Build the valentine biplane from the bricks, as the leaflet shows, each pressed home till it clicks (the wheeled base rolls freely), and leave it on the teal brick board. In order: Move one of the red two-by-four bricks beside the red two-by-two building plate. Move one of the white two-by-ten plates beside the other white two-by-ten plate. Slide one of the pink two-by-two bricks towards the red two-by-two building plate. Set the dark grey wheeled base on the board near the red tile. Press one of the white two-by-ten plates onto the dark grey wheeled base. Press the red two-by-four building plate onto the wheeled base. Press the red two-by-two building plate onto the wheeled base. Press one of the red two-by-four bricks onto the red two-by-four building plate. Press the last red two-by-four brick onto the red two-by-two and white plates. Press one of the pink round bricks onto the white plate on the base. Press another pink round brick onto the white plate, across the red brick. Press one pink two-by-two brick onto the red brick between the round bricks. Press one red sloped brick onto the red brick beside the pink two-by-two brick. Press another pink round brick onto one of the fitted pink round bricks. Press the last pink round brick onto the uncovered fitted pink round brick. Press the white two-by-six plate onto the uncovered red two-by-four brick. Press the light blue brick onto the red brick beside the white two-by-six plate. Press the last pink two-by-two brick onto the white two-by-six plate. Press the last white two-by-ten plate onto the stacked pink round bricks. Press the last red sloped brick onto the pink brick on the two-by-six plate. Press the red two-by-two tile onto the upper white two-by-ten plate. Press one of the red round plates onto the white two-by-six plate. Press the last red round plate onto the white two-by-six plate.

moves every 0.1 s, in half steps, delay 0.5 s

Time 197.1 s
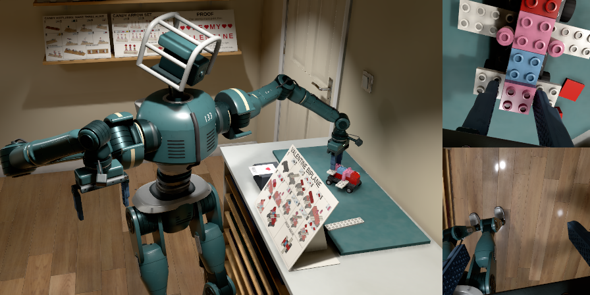C527 R426681511500600500415500448110e364659538 L629762712500600500434500425040e564670713

L491456440500492500500
L490480410501480502500
L492504395501468502500
L493520390500458500500
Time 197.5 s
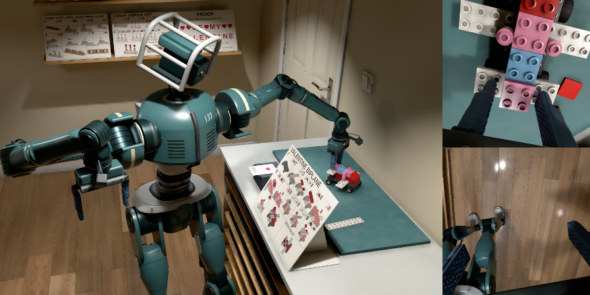C527 R426681511500600500415500448110e364659538 L629759712500600500434500425045e563669714

L493524390500454500500
L493524388498452501500
L493524388497452499500
L493526390499452498500e542518462
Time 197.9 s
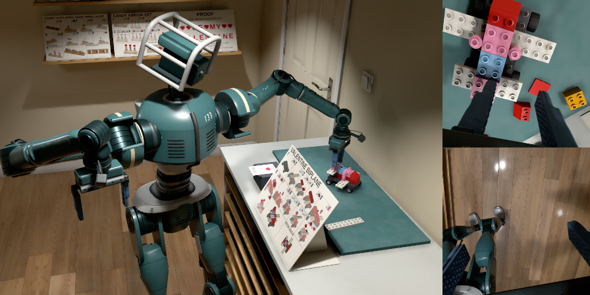C527 R426681511500600500415500448110e364659538 L627752699500600501442500418045e561665715

L492526391500452500500e544524457
L493524390500452500500
L493524390500452500500
L493524394498454501500
